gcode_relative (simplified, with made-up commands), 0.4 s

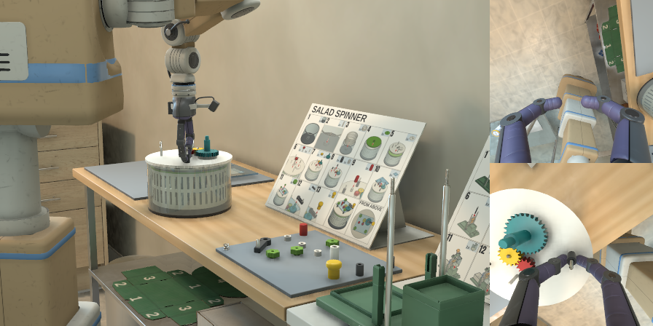R 402 -276 156, 0 -1 -100, -99 10 0, 9, tips 0 -13 146, 0 13 147. L 481 176 252, -2 1 -100, 32 -95 -2, 26, tips 0 22 130, 0 -21 130. Base. Camera -1320 -586 500, 97 9 -21, 9 -100 -1

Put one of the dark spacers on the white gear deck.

T1 G91 G1 X0.0 Y0.0 Z0.0 A0.0 B0.0 C0.0 S13.7
T1 M100 (thumb) 0.0 -10.5 3.0
T1 M100 (index) 0.0 14.1 4.3
T2 G91 G1 X0.0 Y0.0 Z0.0 A0.0 B0.0 C0.0 S27.0
